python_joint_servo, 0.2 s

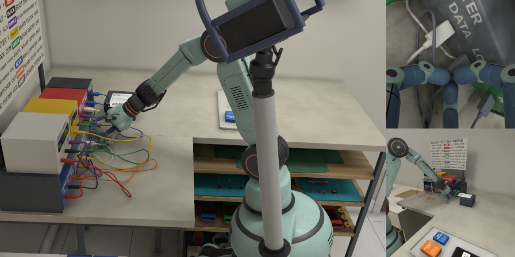R joints 12 10 118 91 26 -51, 549 -11 877, 66 28 -70, 63 -71 31, 5, tips 0 -9 133, 11 6 131, -9 5 132. Torso joints 114. Base. Camera -117 1117 1683, 24 -83 -51, -95 -31 6
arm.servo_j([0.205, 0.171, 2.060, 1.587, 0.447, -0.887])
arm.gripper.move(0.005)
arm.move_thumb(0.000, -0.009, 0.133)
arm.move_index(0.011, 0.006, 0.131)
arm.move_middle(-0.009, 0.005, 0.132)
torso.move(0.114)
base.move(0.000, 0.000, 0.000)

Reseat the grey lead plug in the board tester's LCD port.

arm.servo_j([0.203, 0.173, 2.055, 1.583, 0.445, -0.881])
arm.gripper.move(0.000)
arm.move_thumb(0.000, -0.006, 0.130)
arm.move_index(0.006, 0.003, 0.129)
arm.move_middle(-0.004, 0.002, 0.128)
